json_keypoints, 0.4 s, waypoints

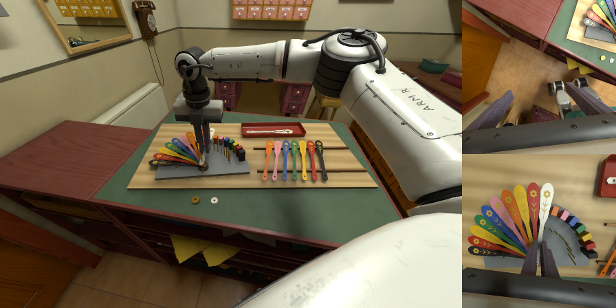R 550 -116 67, 0 0 -100, -48 -88 0, 8. L 382 308 290, 0 0 -100, 0 -100 0, 128. Base. Head -24 44. Camera 145 -33 430, 66 -29 -69, -41 -91 0
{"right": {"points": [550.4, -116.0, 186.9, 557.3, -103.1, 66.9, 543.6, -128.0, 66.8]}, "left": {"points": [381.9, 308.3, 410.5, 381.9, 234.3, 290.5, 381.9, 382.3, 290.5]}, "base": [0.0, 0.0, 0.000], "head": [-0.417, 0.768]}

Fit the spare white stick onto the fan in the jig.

{"right": {"points": [550.2, -116.0, 186.7, 560.8, -96.6, 66.8, 539.8, -134.6, 66.6]}, "left": {"points": [380.8, 309.3, 411.0, 380.9, 235.3, 291.0, 380.8, 383.3, 291.0]}, "base": [0.2, 0.1, 0.001], "head": [-0.415, 0.767]}
